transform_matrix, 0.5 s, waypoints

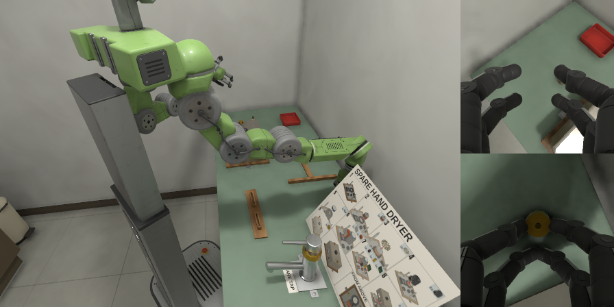R 572 -444 16, 0 0 -100, 38 -93 0, 18, tips 18 -16 146, 18 19 145, -18 4 146, -18 -5 146. L 624 369 319, 69 14 -71, 20 -98 0, 34, tips 19 25 146, 18 -25 146, -18 -25 146, -18 25 147. Base. Camera -230 -743 807, 49 65 -58, 76 -64 -8
right matrix: 0.925 0.380 -0.003 0.572 0.380 -0.925 0.002 -0.444 -0.002 -0.003 -1.000 0.016; gripper: 0.018; thumb: 0.018 -0.016 0.146; index: 0.018 0.019 0.145; middle: -0.018 0.004 0.146; ring: -0.018 -0.005 0.146
left matrix: 0.695 0.205 0.690 0.624 0.146 -0.979 0.144 0.369 0.704 0.001 -0.710 0.319; gripper: 0.034; thumb: 0.019 0.025 0.146; index: 0.018 -0.025 0.146; middle: -0.018 -0.025 0.146; ring: -0.018 0.025 0.147
base: 0.000 0.000 0.000

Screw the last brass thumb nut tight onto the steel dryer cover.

right matrix: 0.796 0.606 -0.004 0.562 0.606 -0.796 0.000 -0.404 -0.003 -0.002 -1.000 0.070; gripper: 0.004; thumb: 0.018 0.012 0.130; index: 0.018 -0.021 0.122; middle: -0.018 -0.035 0.115; ring: -0.018 0.035 0.115
left matrix: 0.695 0.205 0.690 0.624 0.146 -0.979 0.144 0.370 0.705 0.001 -0.710 0.319; ring: -0.018 0.026 0.147
